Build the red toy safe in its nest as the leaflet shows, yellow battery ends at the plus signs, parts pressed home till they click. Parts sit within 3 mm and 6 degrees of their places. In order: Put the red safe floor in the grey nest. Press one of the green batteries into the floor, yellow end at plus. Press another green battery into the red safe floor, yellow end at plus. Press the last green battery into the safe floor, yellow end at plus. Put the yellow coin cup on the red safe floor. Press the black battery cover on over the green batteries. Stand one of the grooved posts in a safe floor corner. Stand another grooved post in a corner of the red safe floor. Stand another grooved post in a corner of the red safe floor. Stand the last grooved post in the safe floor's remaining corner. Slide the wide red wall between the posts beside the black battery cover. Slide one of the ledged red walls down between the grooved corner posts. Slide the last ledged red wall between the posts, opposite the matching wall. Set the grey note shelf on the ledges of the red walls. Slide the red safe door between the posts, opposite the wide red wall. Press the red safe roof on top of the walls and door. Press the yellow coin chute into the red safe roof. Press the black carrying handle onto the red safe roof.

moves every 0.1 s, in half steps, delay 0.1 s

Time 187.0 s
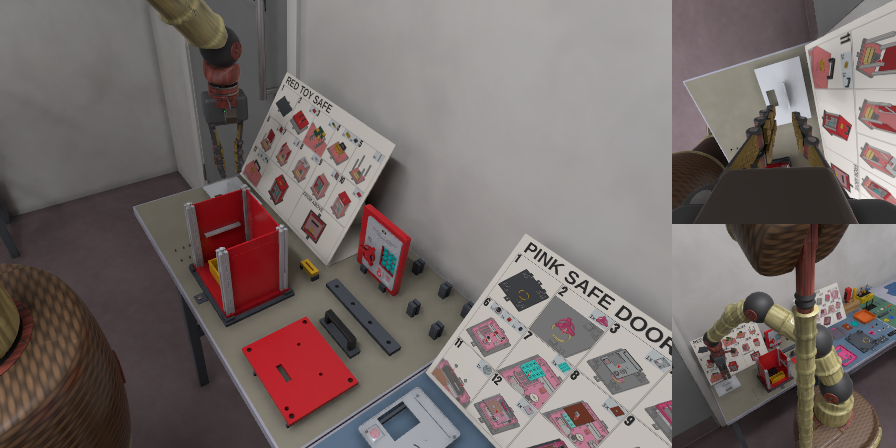C540 R447650487499600498590501544026e413513411

R497558512504474498500
R501530498
R499508494
hold
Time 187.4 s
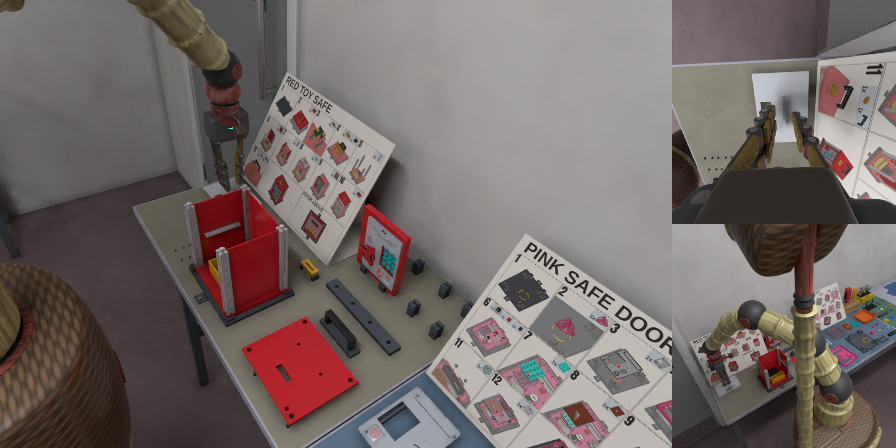C540 R446661491500600499582500558026e415522418

R499498497502500501500
hold
hold
R499510497
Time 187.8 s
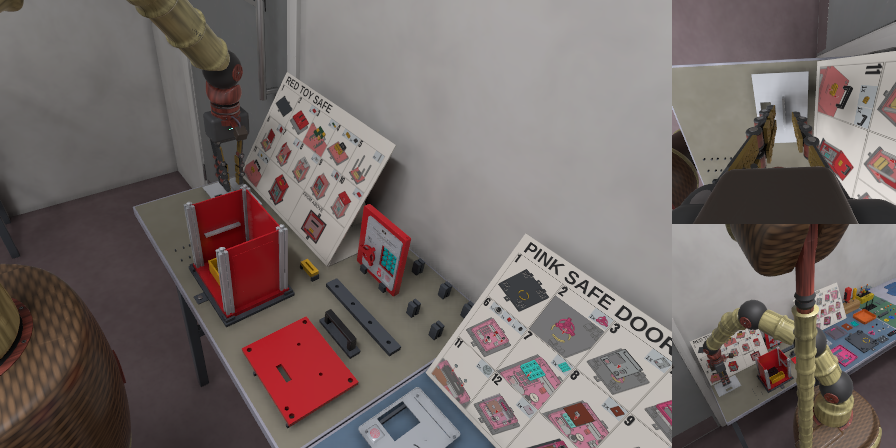C540 R446661491500600500582500558026e415522418

R499526497
R499534497
R501528498
R499514497
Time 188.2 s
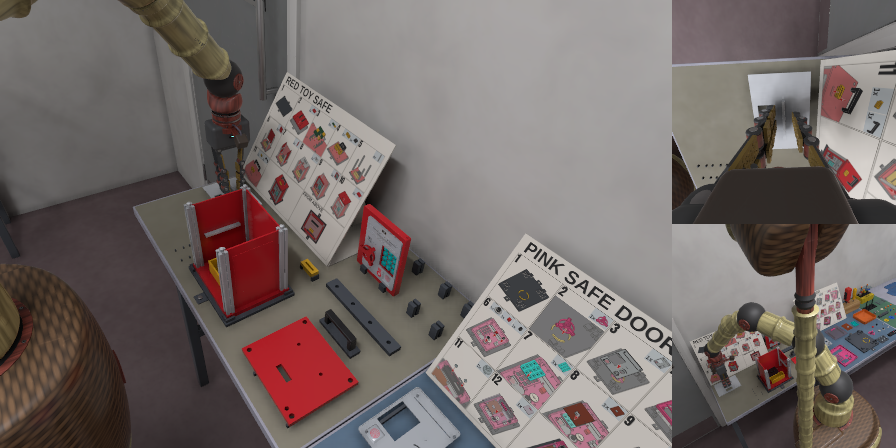C540 R446667491500600500582500558026e416525420

hold
hold
R499496497500500500474
hold
